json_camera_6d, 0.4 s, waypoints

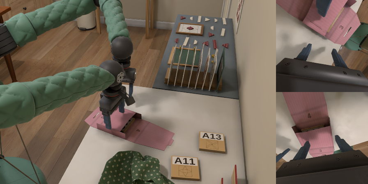R -86 97 1086, 2 76 65, -47 58 -66, 85. L -71 14 1202, -5 88 47, -99 -11 10, 68. Camera 765, 0 -82 -58
{"right": {"position": [-0.086, 0.097, 1.086], "rotation": [0.883, 0.288, -0.370, -0.468, 0.582, -0.665], "gripper": 0.085}, "left": {"position": [-0.071, 0.014, 1.202], "rotation": [-0.137, 0.463, -0.876, -0.990, -0.106, 0.099], "gripper": 0.068}}

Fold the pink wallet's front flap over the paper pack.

{"right": {"position": [-0.078, 0.089, 1.090], "rotation": [0.881, 0.361, -0.307, -0.468, 0.558, -0.685], "gripper": 0.093}, "left": {"position": [-0.107, -0.009, 1.216], "rotation": [0.173, 0.505, -0.846, -0.984, 0.062, -0.164], "gripper": 0.051}}
